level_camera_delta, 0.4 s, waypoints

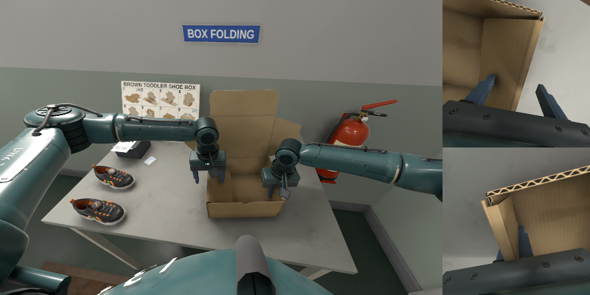R 188 499 313, 0 100 1, -100 0 -2, 9. L -41 447 338, 0 100 0, -100 0 -3, 78. Base. Head 9 41. Camera 532, 0 66 75, 100 0 0

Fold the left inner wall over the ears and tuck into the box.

R500500500500501500498 L498505499500500501460
